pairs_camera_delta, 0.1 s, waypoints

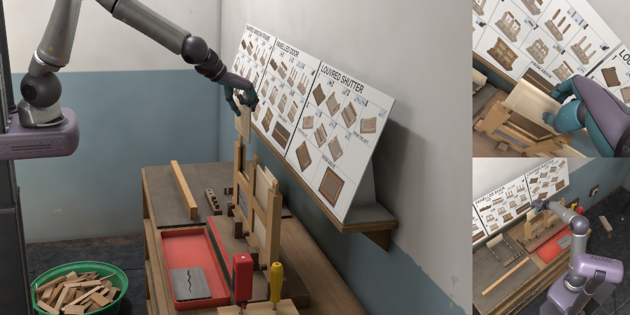R 17 -136 1648, 13 91 38, 95 -22 20, 10, tips 16 37 124, 22 61 124, 4 62 123, -10 40 66, -22 39 60. Camera 1653, 3 -94 -35

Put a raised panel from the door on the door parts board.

position x=-42 y=+29 z=+98 rotation rx=-0.3 ry=+0.1 rz=+0.7 grip=-10 thumb thumb_x=+0 thumb_y=+14 thumb_z=-4 index index_x=-1 index_y=-7 index_z=-2 middle middle_x=+0 middle_y=-5 middle_z=-2 ring ring_x=+0 ring_y=+0 ring_z=+0 little little_x=+0 little_y=+0 little_z=+0
